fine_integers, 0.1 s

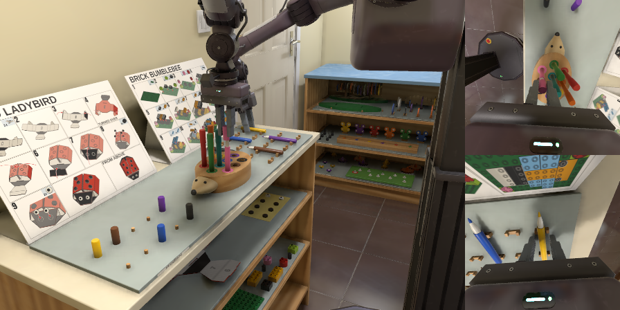R 488 -426 28, -22 5 -97, -20 -98 0, 29. L 422 25 163, 1 -1 -100, 98 -20 1, 15. Base. Camera 108 920 468, 29 -88 -36, -95 -30 -3
48843,-42642,2814,-30827,3137,3480,2939,42186,2533,16268,24234,19802,5,1504,0,0,0

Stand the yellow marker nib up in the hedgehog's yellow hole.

49085,-42595,2694,-30838,3130,3518,0,42145,2788,13334,24331,19872,-41,0,-40,-4,-4
